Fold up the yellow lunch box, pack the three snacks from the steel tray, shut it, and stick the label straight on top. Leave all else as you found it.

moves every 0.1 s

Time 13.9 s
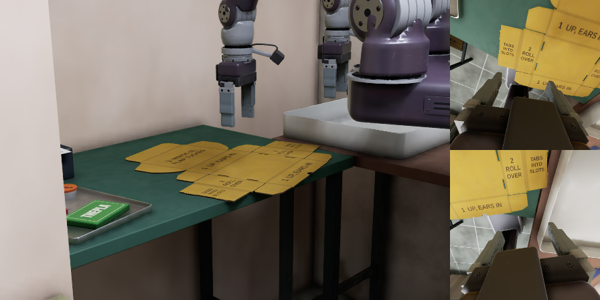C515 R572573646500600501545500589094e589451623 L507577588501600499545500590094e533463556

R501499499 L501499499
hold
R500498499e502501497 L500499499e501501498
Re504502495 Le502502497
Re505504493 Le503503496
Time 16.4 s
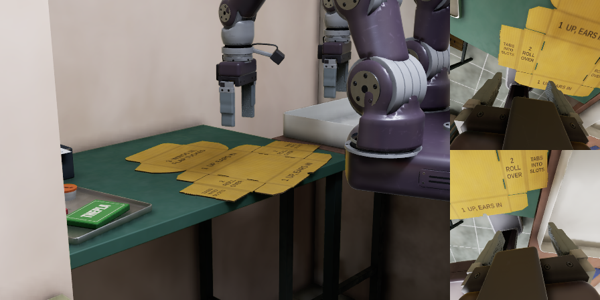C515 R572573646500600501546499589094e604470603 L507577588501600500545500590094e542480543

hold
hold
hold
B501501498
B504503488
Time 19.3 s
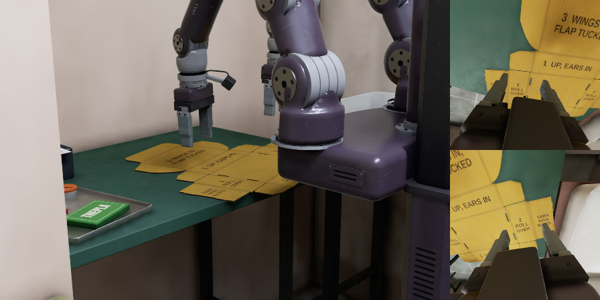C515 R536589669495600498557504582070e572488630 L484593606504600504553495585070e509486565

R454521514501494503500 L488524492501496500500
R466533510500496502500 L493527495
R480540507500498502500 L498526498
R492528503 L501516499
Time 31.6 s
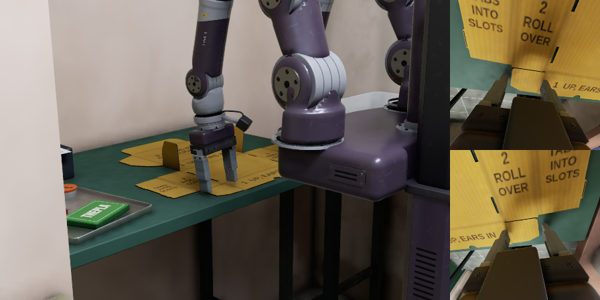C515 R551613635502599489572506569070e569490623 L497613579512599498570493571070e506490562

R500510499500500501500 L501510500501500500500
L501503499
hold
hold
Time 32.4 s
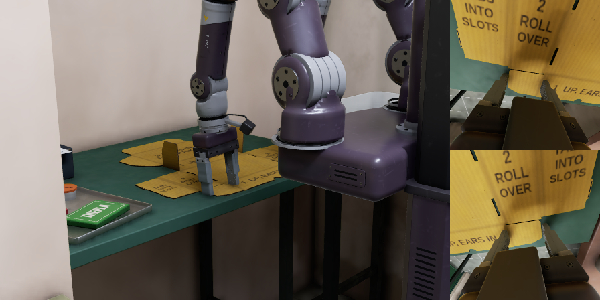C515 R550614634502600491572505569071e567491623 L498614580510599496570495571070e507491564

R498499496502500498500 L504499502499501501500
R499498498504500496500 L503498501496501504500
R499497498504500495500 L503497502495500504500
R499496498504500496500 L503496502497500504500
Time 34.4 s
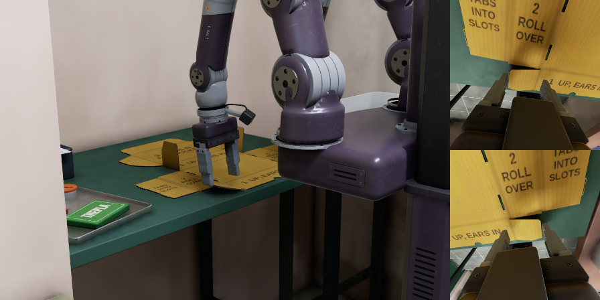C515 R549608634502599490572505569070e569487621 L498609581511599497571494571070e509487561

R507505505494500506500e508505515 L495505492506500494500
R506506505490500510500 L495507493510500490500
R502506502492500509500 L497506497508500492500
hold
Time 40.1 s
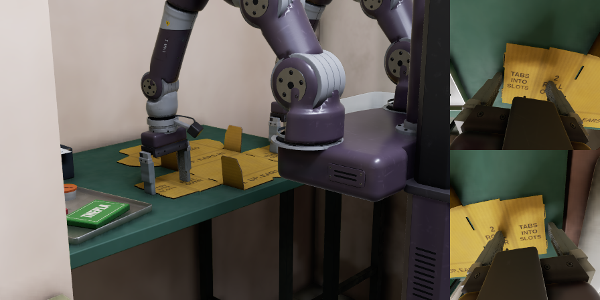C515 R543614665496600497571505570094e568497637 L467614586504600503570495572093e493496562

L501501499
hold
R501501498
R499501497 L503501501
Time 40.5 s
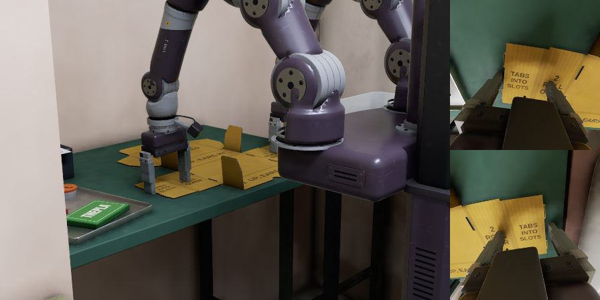C515 R543614665497600497571504570094e568497637 L468614586504600503570495572094e493496562

R498501495500500500500 L505501503500500500500
R497501494 L505501504
R497500495 L504500503
R498500497501500498500 L503499502499500501500
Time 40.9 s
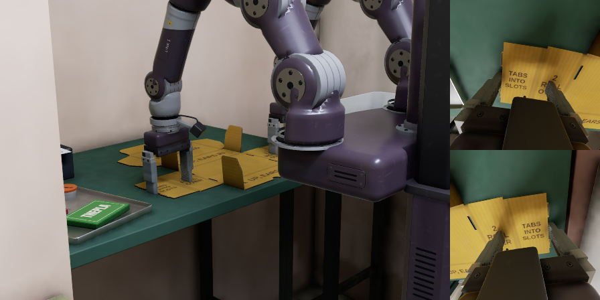C515 R542614664498600499571502570094e567497636 L469614587503600502570497572094e494496563

R498499497503500497500 L503498502497500503500
R498497497503500497500 L503497502497501503500
R498497497502500498500 L503497503498501502500
R498494496 L503494503
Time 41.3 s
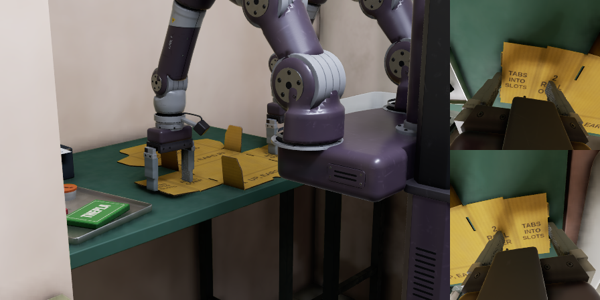C515 R542613664503600504571495570094e565497634 L469613587498600496570504571094e496496565

R497491495498500502500 L504491503502500498500
R496487495495500505500 L505487503505500495500
R496486494494500506500 L506485504506500494500
R494485492495500504500 L507485506505500495500
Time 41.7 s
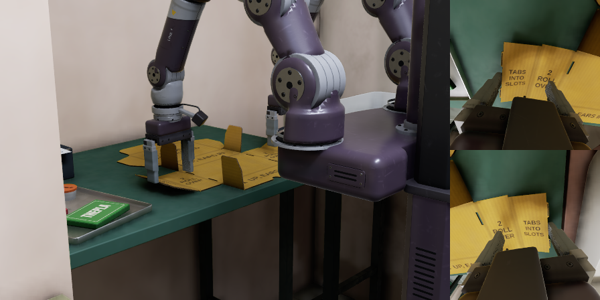C515 R541608663498600499571502570094e568493633 L469608588502600501570497571094e497493562

R493485490 L509485507
R491486489 L510485509
R491488488 L511487510
R493493491498500502500 L508493507
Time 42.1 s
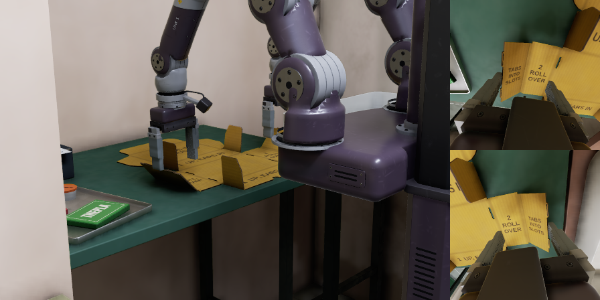C515 R538601660498600499571502570094e569489629 L472601591503600502570497571094e501489561

R498500495 L504500503
R503508501 L498508497
R508514506 L494514492
R509519507 L493519491501500499500
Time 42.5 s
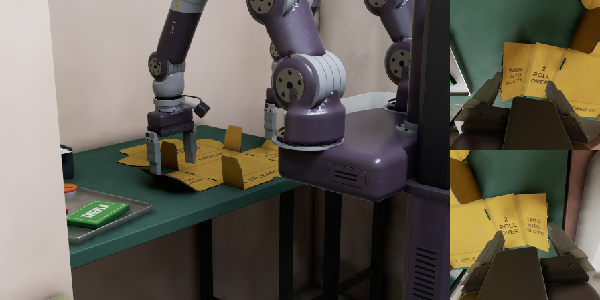C515 R540605662498600498571503570094e569491631 L470605589503600502570496571094e499490561

R507520506 L494520492
R506514504 L496514494
R505507503498500502500 L497507495502500498500
R504502502494501506500 L498502496506500494500
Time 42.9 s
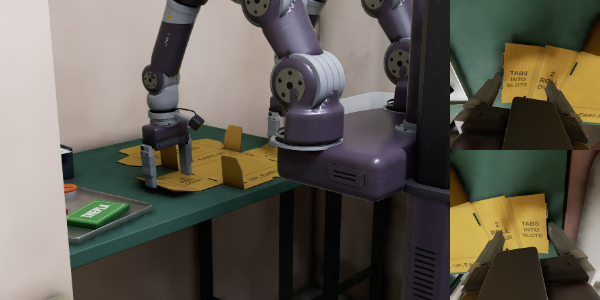C515 R543610664495600496571506570094e569495635 L468611587505600504570493571094e495494561

R502501500490501510500 L500501497510500490500
R500500500492500508500 L500500499508500493500
R500500500
hold
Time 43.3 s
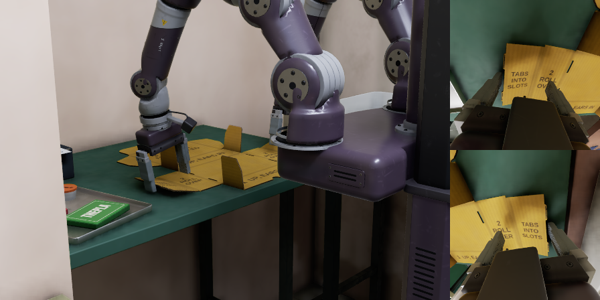C515 R543611664487598487570518569094e572496639 L468611587514598513569481570094e491495558

L501500499
hold
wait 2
R499498499497500504500 L501498501503500496500
R498497498494500507500 L502497502506500493500
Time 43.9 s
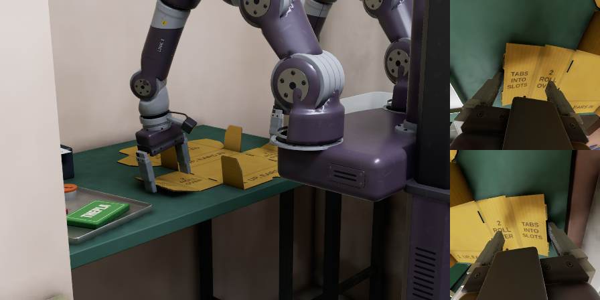C515 R543611664486598486570519569094e573496639 L468611587514598513569481570094e490496558

R498496498493500507500 L502497502508500493500
R498493497493500507500 L503493502508500494500
R495476494 L506476505505500496500
R491459489 L510458509
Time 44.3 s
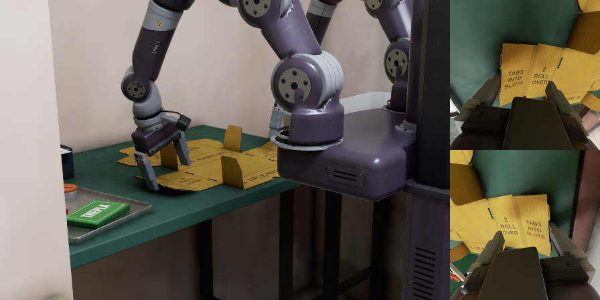C515 R541606663476594477568533566094e576495640 L469606589524594524566466567094e490494554

R486454482 L517453515
R481458478500500500472 L521458519499500500472
R482471480502500497500 L519471520496500503500
R486485485505500494460 L515484517494500506460
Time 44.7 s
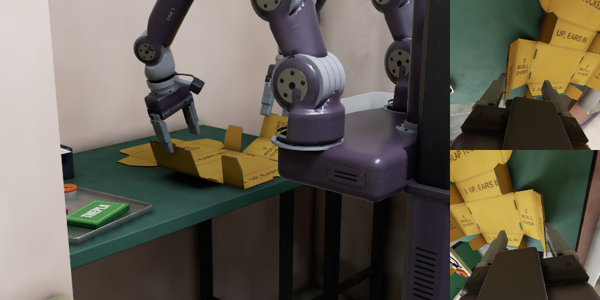C515 R535590656477595478568532566079e576485628 L476590595523595523566468568076e502484554

R495495493506500494470 L507494507494500506470
R502499502505500495460 L498499497495500504461
R507502507504500496477 L493502492496500503500
R510505509504500496486 L492505490496500504487
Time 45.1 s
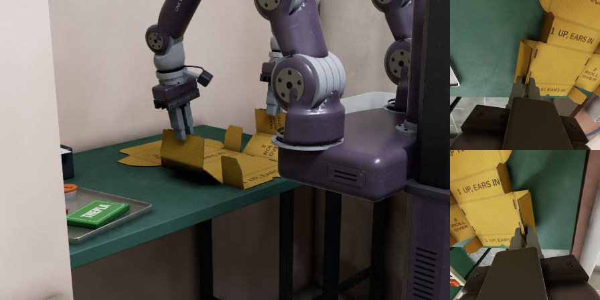C515 R534588655486598487570519569013e575483625 L477588596515598513568480570013e505483555

R510508508506500494500 L492508491494500506500
R508512506508500491500 L494512493492500508500
R506517504509500490500 L496516495491500509500
R504521502509500490500 L498520497491500509500
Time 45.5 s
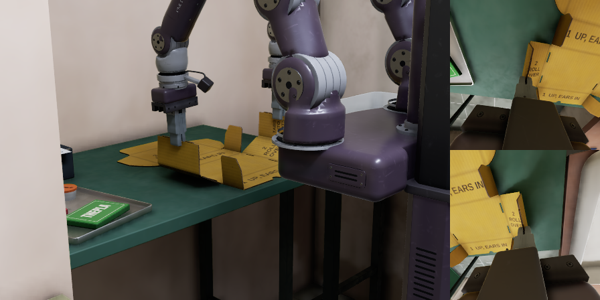C515 R537592659498600499571502570002e572484624 L473592593503600501570497571002e505484558

R503522499509500490500 L500521499491500509500
R501520498508500491500 L503520501491500508500
R500516497506500492500 L504515501492500507500
R500510496505500493512 L504510501494499505512
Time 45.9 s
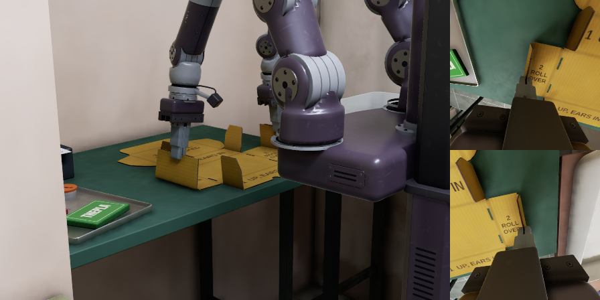C515 R537600659511598513570483569002e565489623 L473600593488598487569518570001e507489566

R500505497 L503506501497500502500
R500503498500500499500 L502504500499500500500
hold
R500501498500500500512 L502500500501500500512
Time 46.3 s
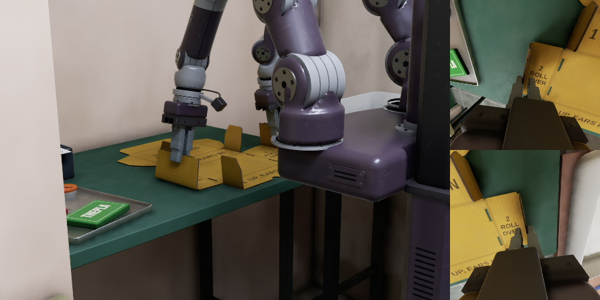C515 R537601659515598515570478569014e562490623 L474601593486598484569522569013e507490568

R493505491 L510505508
R485510483500500500510 L517510516501500499510
R482514481498500502500 L519514518502500497500
R484516483496500504500 L517516516504500496500
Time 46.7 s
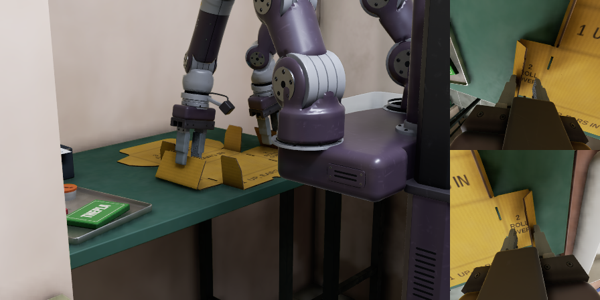C515 R531605653515598515570479569036e558493621 L479605599487598485569520570036e509493572

R487517486495500506500 L514517513505500495500
R490516489494500506500e498505502 L511516510506500495500e494507509
R494510493493500506500 L507510506507500494500
R497501497493500507500 L504502502507500493500
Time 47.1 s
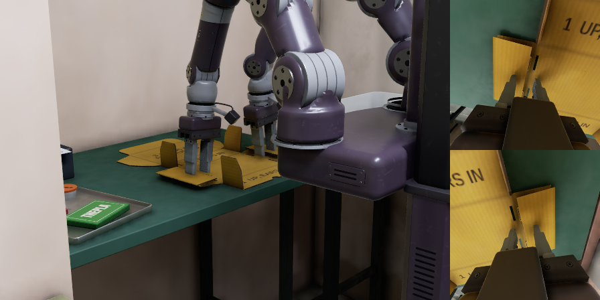C515 R527612649507600507571490570036e556497622 L484611603494600493570509571036e507495575

R499489498491500509500 L501489500509500491500
R500477499489500511500 L500477498511500489500
R504470503488500513500 L496470495512500489500
R508469507488500513500 L492469491512500489500
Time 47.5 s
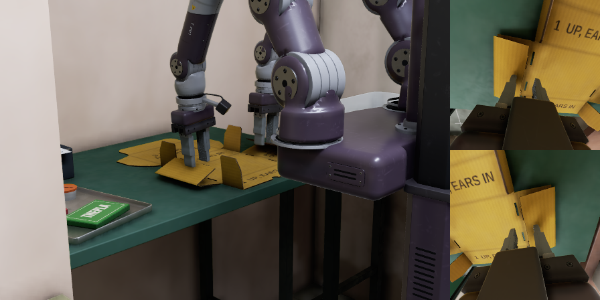C515 R527604649492599492571511569036e564491625 L483604603509599508570488571036e504490567

R512473511490500510500 L488473488510500490500
R512476512493499507524 L488477487507501493524
R507470504498496502500 L493471493502504498500
R501463491503491499514 L500464502499510503517
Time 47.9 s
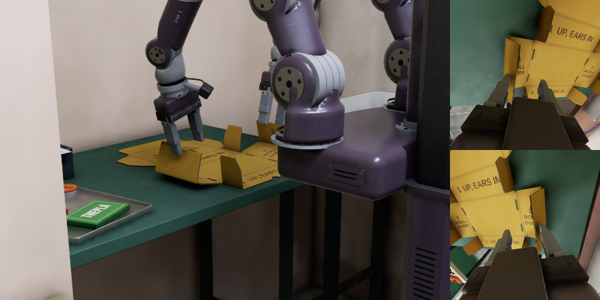C515 R531592653482597482568525569060e574485626 L479592599519597518569474567060e502484557

R497474476506480498500 L504475510498520506500
R495493465507471499503 L506492515499529507505
R493503461507467499500 L505502517499533507500
R493504461507466499503 L505504518499534507506
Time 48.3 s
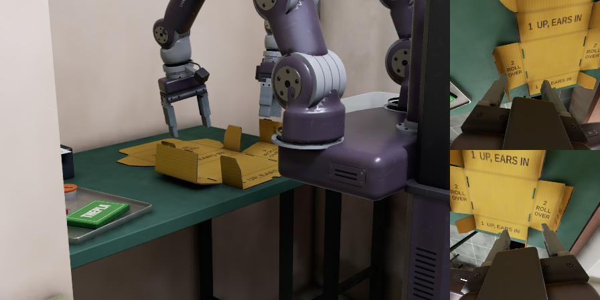C515 R529586641489599487538516591068e574480616 L480586605515598510591483537072e507483560

R493504460507465500500e491494480 L506504518500534507500e502505510
R494503460506465500503 L506503517501534507505
R494503460506465500500 L506504517500534507500
R493504461507466500506 L505505518500533507506
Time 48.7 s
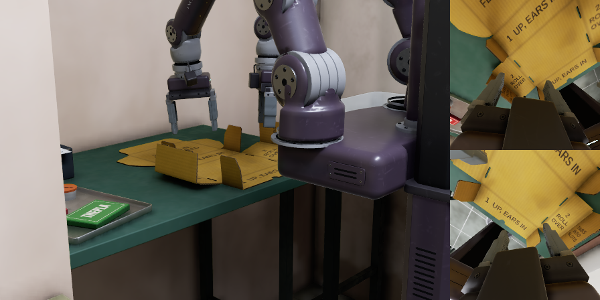C515 R525588624495600494486506599074e570478607 L483588612508600504599493486083e509486567

R492504462507466500500 L505505519501533507500
R492505463506467500500 L504508519500533507500
R493515465506469500500 L502516520500531506500
R494528470505473500500 L499527521499527504492
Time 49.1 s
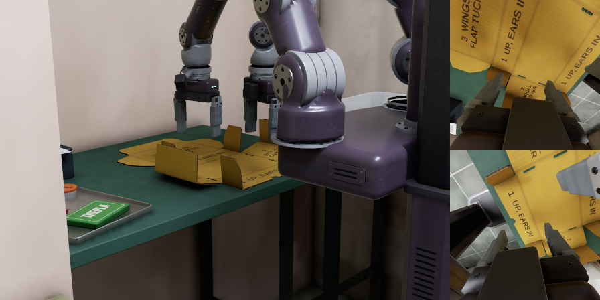C515 R521592608497600502441496581080e566480598 L484593621500600502581501441089e511490573

R496541482503484500500 L495538518498516501500
R498546493501494500500 L493543513498505499500
R500531499 L495529507499500498500
L498509501
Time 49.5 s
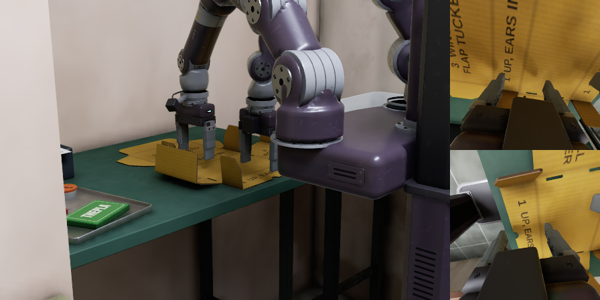C515 R519608603498600505430495571080e555489596 L481608627501600498571498429081e506503583

L501499499
hold
hold
R500500500
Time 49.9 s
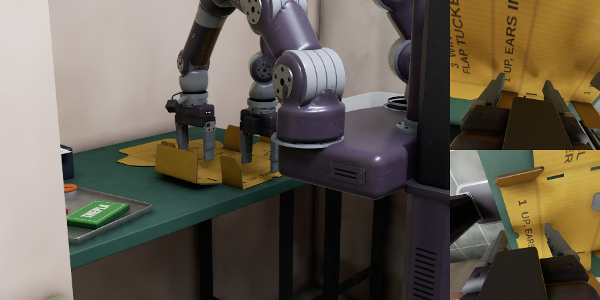C515 R520608603497600505430495571080e555489596 L482608627501600499571499430081e506503583

hold
hold
R499509502500500501500 L499510499
R497519504501500502500 L498520500
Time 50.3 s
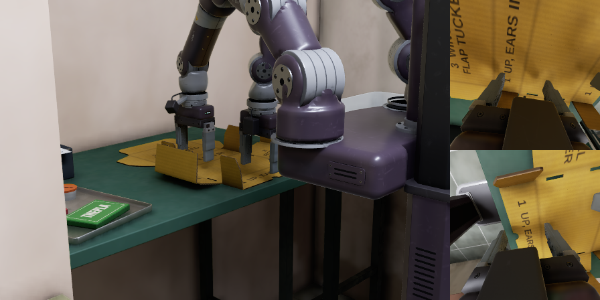C515 R520609603496600505430494571080e554490596 L481610627501600499571499430081e506504583

R497517504 L499522499
R499509501 L502518498
R501503500 L504513497
hold
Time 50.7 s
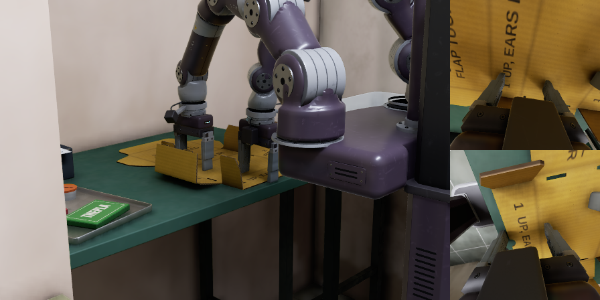C515 R519614604495600505430493571079e551493597 L481614627500600499571499430081e505508585

hold
R499502502500500499500
R496501504
R494500506
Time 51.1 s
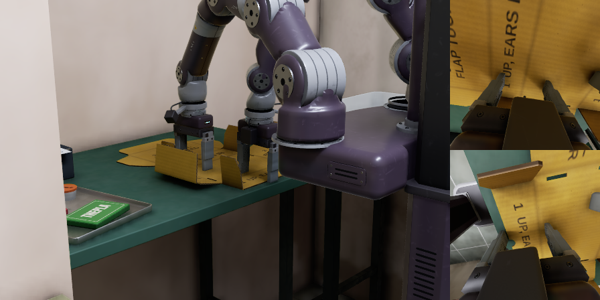C515 R518614605497600504430495571080e551494598 L481614627500600499571499430081e505508585

R494499507
R495499506
R495499506501500501500 L504513496
R495498506499500499500
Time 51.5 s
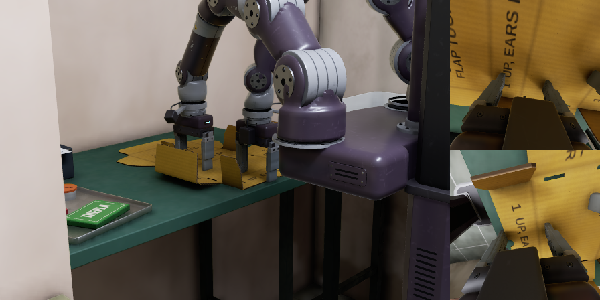C515 R518614605498600504430496571081e550495599 L480614627500600500572499430081e505508585

R495497505497500498500
R495497504497500498500 L504513496
R494496504498501498500
R494494505500501500500
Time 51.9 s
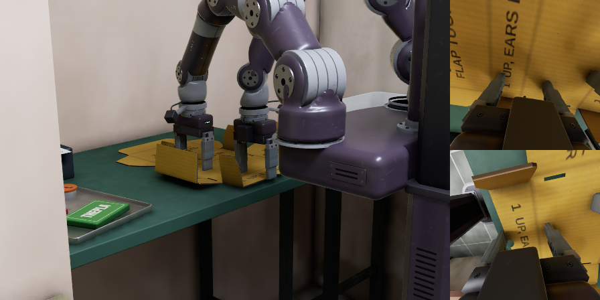C515 R518613606504600498430504571081e549495601 L480614627500600500572499431081e505508585

R494491505502500503500
R493487506505500506500
R493485506507500508500
R491485507
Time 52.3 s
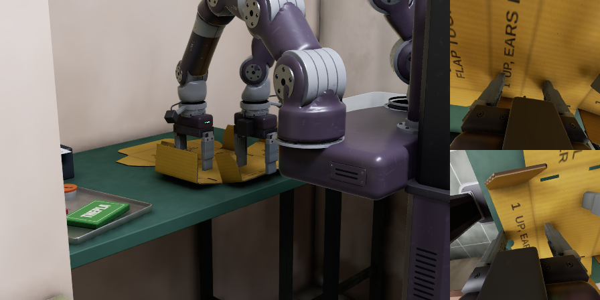C515 R518609606499600503430497571081e552491599 L480614627501600500572499431081e505508585

R490486507
R489487508501501502500
R489488509
hold
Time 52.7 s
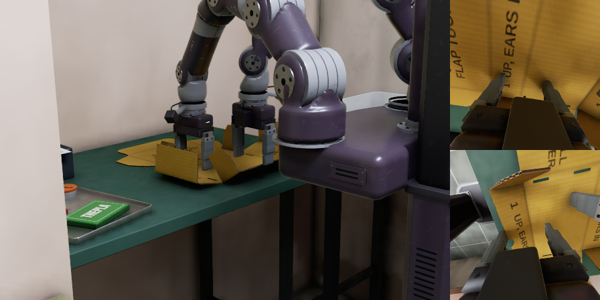C515 R516604608499600504430496571081e555489599 L480614627500600500572499431081e505508585

hold
R498504500
R502509496
R504512495
